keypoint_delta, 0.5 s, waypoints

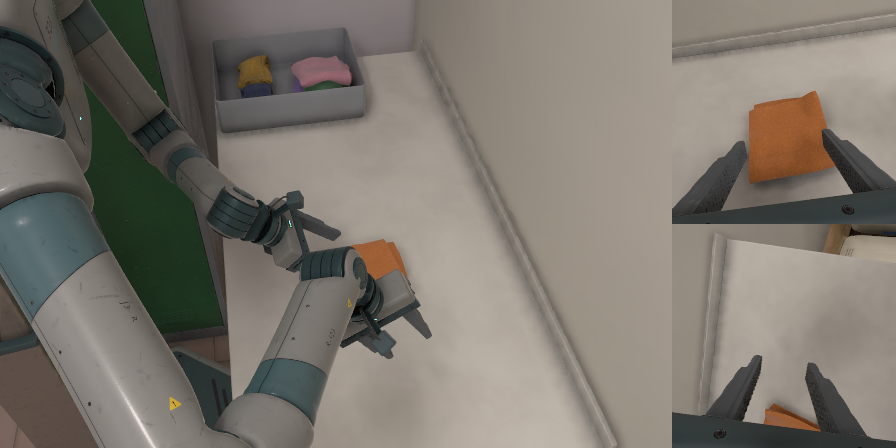R 97 872 561, 42 88 21, -85 46 -24, 58. L -5 947 798, 68 70 22, 26 5 -96, 100. Base. Camera 1029, -1 73 68, 100 1 0

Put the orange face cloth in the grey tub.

R501500499497500500505497503 L503507501504494505498502494 B500500500
